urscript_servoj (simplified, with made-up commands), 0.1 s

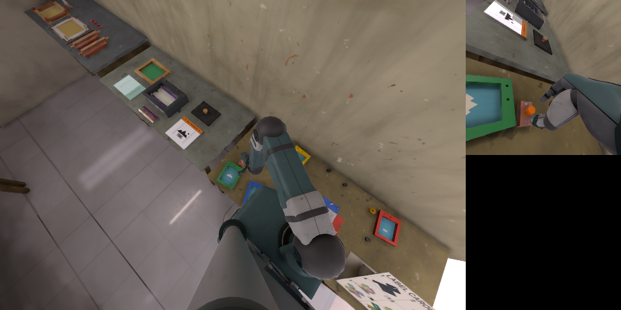R joints -57 82 106 -45 0, 286 379 894, 0 0 -100, 54 84 0, 20, tips 15 22 124, 15 71 125, 6 43 74. Torso joints 966. Base. Camera -18 210 1892, 27 24 -93, 66 -75 0
servoj([-0.9989, 1.4346, 1.8524, -0.7918, -0.0002])
rq_move(201)
set_thumb([0.015, 0.022, 0.124])
set_index([0.015, 0.071, 0.125])
set_middle([0.006, 0.043, 0.074])
set_torso([0.966])
set_base([0.000, 0.000, 0.0000])

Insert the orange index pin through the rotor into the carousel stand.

servoj([-0.9999, 1.4465, 1.8374, -0.7890, 0.0006])
rq_move(208)
set_thumb([0.015, 0.026, 0.124])
set_index([0.016, 0.069, 0.125])
set_base([0.000, 0.000, 0.0001])
